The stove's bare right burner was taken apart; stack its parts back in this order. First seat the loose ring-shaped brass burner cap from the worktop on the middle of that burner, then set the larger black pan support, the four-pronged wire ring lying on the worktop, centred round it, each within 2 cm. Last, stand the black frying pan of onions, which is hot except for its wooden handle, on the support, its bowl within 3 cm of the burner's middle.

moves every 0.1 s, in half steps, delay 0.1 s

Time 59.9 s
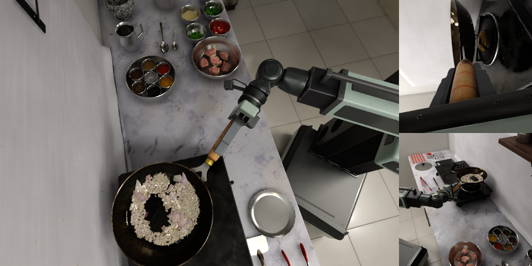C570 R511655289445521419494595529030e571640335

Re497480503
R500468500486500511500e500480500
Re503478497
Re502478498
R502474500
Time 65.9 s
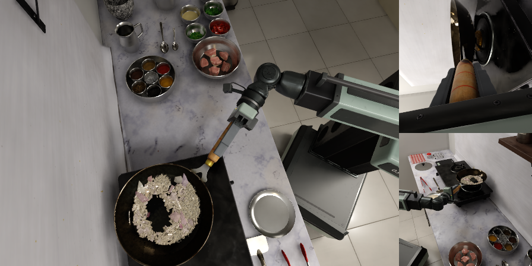C570 R511659289445521419494596529030e571645336

Re500478500
Re500478500
Re500478500
Re500478500
Re500478500
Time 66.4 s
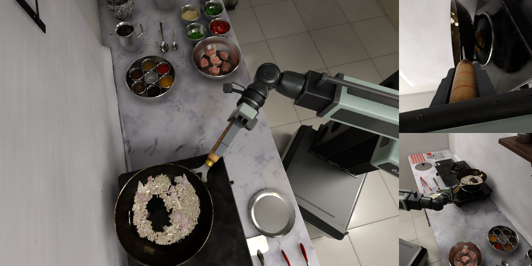C570 R511659289445521419494596529030e571645336

Re500478500
Re500478500
Re500478500
Re500478500
Re500478500
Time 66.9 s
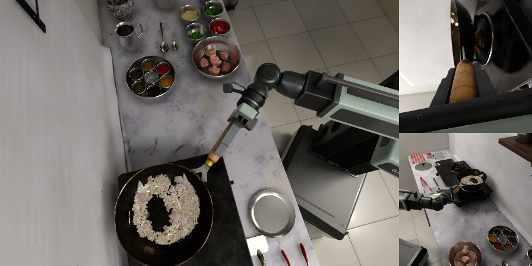C570 R511659289445521419494596529030e571645336

Re500478500
Re500478500
R502464498485498514500e498476500
Re498478500
Re500478500
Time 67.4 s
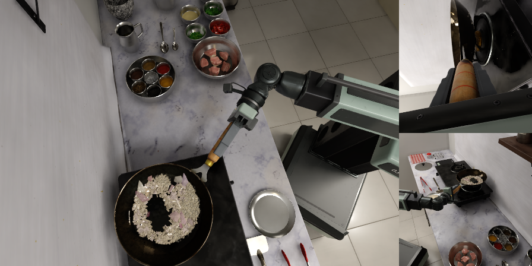C570 R511659289445521419494596529030e571645336

Re500476498
R500470500488502511500e502476498
Re500476498
Re498476500
R502466500486498511500e496476501
